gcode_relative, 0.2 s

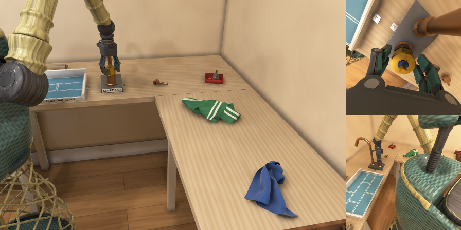R 719 -94 976, 0 0 -100, 85 -53 0, 66. Base. Camera -522 -1013 1604, 79 34 -52, 41 -91 3

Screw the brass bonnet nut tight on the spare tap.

G91 G1 X0.2 Y0.3 Z0.2 A0.0 B0.0 C0.9 S67.7
